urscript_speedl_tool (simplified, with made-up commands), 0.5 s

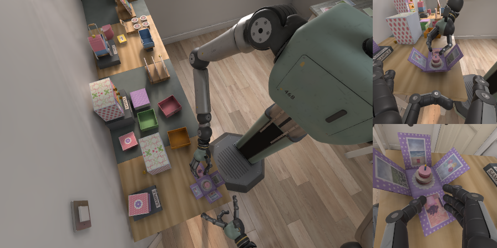R 71 978 122, -7 61 -79, -95 -29 -14, 33, tips 0 -26 145, 23 25 147, 0 25 147, -23 26 146. L 154 922 -39, -45 39 80, 89 15 43, 126, tips 0 88 138, 23 -100 131, 0 -87 140, -23 23 102. Base. Camera 1003, -1 92 39, 100 1 0

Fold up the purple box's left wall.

right: speedl(in_tool([0.000, 0.001, 0.000, 0.00, 0.00, 0.00]), a=5)
right: rq_move(182)
right: set_thumb([0.000, 0.000, 0.000])
right: set_index([0.000, 0.000, 0.000])
right: set_middle([0.000, 0.000, 0.000])
right: set_ring([0.000, 0.000, 0.000])
left: speedl(in_tool([-0.023, 0.011, 0.125, -0.02, 0.10, -0.25]), a=5)
left: rq_move(1)
left: set_thumb([0.000, 0.000, 0.000])
left: set_index([0.000, 0.000, 0.000])
left: set_middle([0.000, 0.000, 0.000])
left: set_ring([0.000, -0.002, -0.003])
set_base([0.000, 0.000, 0.000])
